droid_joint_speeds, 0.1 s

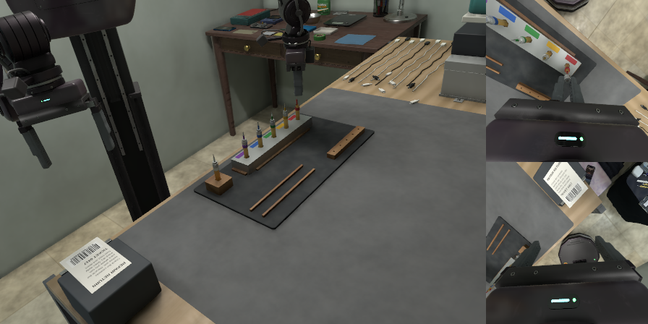R joints 10 -4 -24 113 2 -113 32, 460 -53 220, 16 7 -99, -16 -98 -10, 110. L joints 26 111 -72 118 -43 -2 161, 233 493 124, 0 0 -100, -87 49 0, 11. Torso joints 836. Base. Camera 1133 91 539, -82 20 -54, 31 94 -13

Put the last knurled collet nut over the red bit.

[0.00, 0.00, 0.00, 0.00, 0.00, 0.00, 0.00, 0.00, -0.02, -0.07, -0.02, -0.05, 0.03, -0.03, -0.01, 1.00, 0.000, 0.000, 0.000, 0.00]
